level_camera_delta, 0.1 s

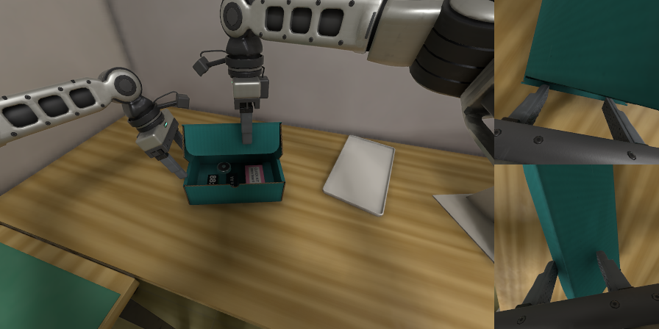R -3 249 381, 1 100 -8, -7 8 99, 58. L -160 338 376, 38 93 2, 5 0 -100, 80. Base. Head -4 43. Camera 1242, 0 68 73, 100 0 0

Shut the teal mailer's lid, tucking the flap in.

R502509490510502501499 L500508501500500501500 B500500500
